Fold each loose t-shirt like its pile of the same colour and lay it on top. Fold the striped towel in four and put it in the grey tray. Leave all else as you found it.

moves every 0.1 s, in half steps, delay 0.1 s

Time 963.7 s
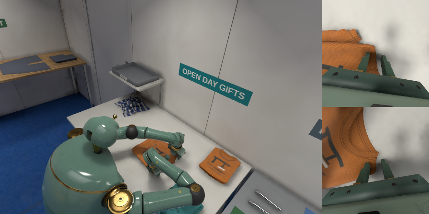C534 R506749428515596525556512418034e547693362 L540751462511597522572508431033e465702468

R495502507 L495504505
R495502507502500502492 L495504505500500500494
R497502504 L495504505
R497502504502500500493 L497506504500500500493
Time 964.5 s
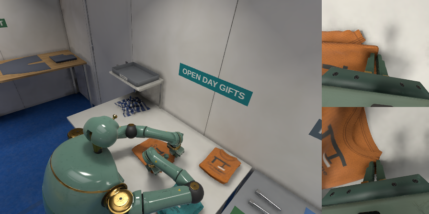C534 R504749430515596525556513418008e547693364 L539750464511597523572508431008e463703471

R497504504 L497506504
R499504504500500500500 L497506504
L497506504
hold
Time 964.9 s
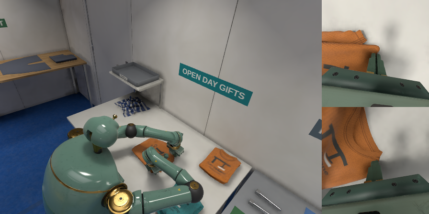C534 R504749431515596525556513418000e546693365 L538750464511597522572507431002e463703472

hold
hold
hold
L500500500
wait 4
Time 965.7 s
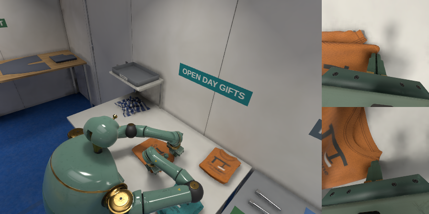C534 R504749431515596525556513418000e546693365 L538750464511597522572507431002e463703472

L500500500
hold
hold
hold
L500500500500500500522
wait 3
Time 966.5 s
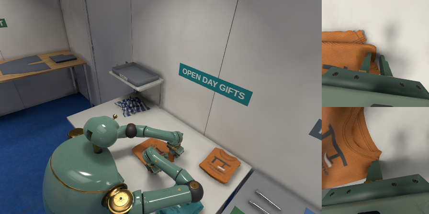C534 R504749431515596525556513418000e546693365 L538750464511597522572507431024e463703472

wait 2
R500490500494500499511 L498490502496502499504
R500480500490498497522 L496480502492502499508
R498478500487498496500 L497478504488502499500
R496484500487498496517 L497482504488504497507
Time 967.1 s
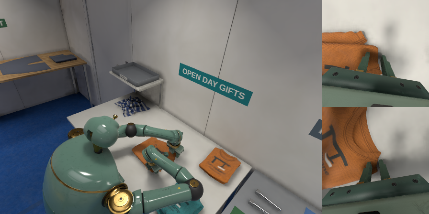C534 R504747431515596522557510418022e546691367 L538749465512598519571505430032e462702473

R491492507490498497500 L491492511
R487498512 L486500518496502499500
R491500509 L489502511
L496500502498500500500
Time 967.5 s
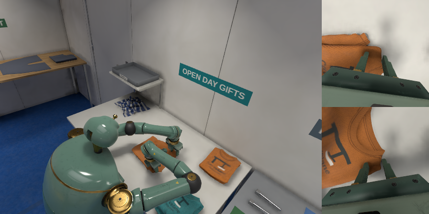C534 R503745433517597515558502419039e544688372 L536747467513598513570500428039e460702478

hold
hold
R498500498498500500500
hold
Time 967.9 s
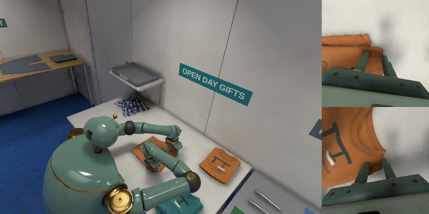C534 R502745433517597515558502419039e544688373 L536747467513598512570499428039e460703478

R500504500 L500504500
R500508500 L500508500
R498510500 L500510498
R498510498 L500508498
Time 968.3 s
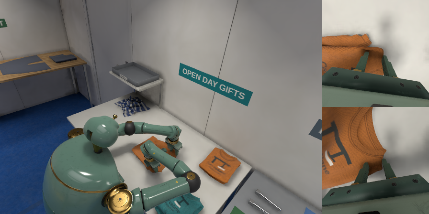C534 R502746433517598514558502419039e544688373 L536748468513598512570499428039e460703478

R500510498 L500508498
R500510498 L500508498
R500498500 L500498500
hold
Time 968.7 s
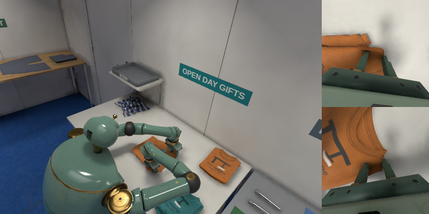C534 R502748433517597515558502419039e544689373 L536750467513598512570499428039e460704478

R500500498
hold
hold
hold
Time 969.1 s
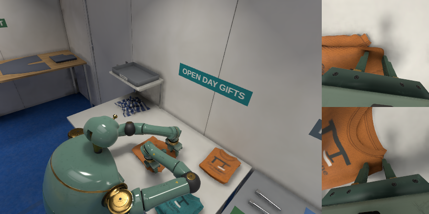C534 R502747433517598514558502418039e544689373 L536749467513598512570499428039e460704478

hold
R500502500 L500502498
R500504500 L500504498
L500506498
R500504498 L498506500
L498508500
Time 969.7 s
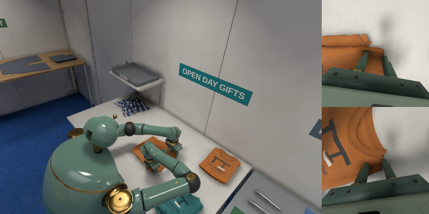C534 R502748433517597515558502419039e544689373 L536750467513598512570499428039e460704478

R500506498
hold
R500504500498500498494 L500506500498500500494
R500506500
hold
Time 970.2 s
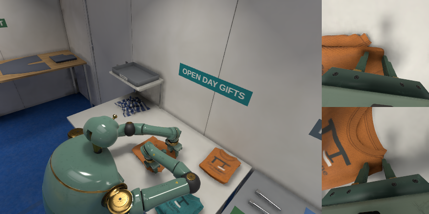C534 R502748433517597515558502418033e544689373 L536750467513598512570500428038e460704478

hold
R500506498498500500494 L500506498500500500494
hold
R502506498498500500494 L502508498498500498495
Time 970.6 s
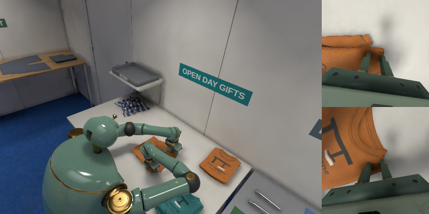C534 R502748433517597515558502418028e544689373 L536750467513598512570500428027e460704478

hold
R502506498498500498495 L500506500498500500493
hold
R502506498498500500493 L500506500500500500494
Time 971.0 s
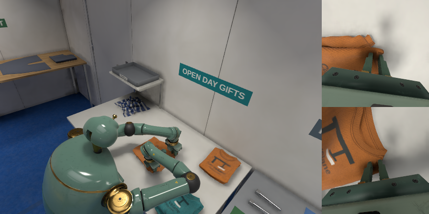C534 R502748433517597515558502418018e544689373 L536750467513598512570499428016e460705478

hold
R500506498500500500497 L500506500500500500496
L500508500
R500504498498500498497
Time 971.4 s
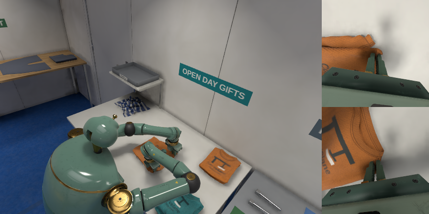C534 R502748433517597515558503418007e544690373 L536750467513598512570500428006e460705478

R500506498 L500506500
hold
hold
L500508500
R500506498498500500490
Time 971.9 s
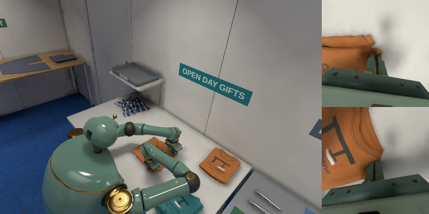C534 R502748433518597515558502418004e544689374 L536750467513598512570500428006e460705478

hold
L500506500
hold
hold
L500508500
hold
L500506500
hold
hold
hold
L500508500
hold
hold
hold
R500508498 L500506500
hold
R500506498
L500508500
hold
hold
hold
hold
L500506500
hold
L500508500
hold
hold
hold
hold
L500506500
hold
L500508500
hold
hold
hold
hold
L500506500
hold
L500508500
hold
hold
hold
hold
hold
hold
L500506500
hold
L500508500
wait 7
R500502500 L500502500
R500498500 L500498500498500500500
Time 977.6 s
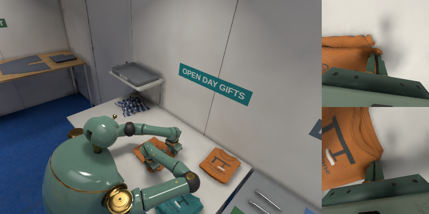C534 R502748433518597515558502418003e544689374 L536750467513598512570500428006e460705478

R498490502500500502500 L498490500
R497482504 L496480502498500498500
R497478504 L494474503
R495478507 L493476505
